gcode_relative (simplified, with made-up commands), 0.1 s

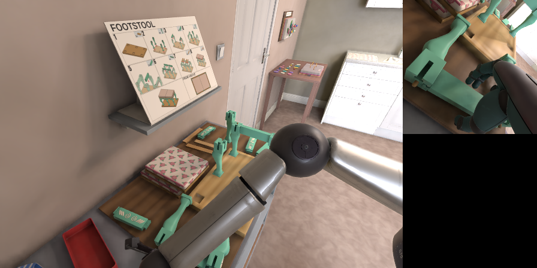R 612 43 36, 0 -11 -99, -7 -99 11, 58, tips 15 11 124, 23 83 125, 6 84 126, -10 40 66, -21 39 60. Base. Camera 471 314 659, 30 -78 -55, -93 -36 1

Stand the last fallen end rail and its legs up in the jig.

G91 G1 X0.0 Y0.0 Z0.0 A0.0 B0.0 C0.0 S46.8
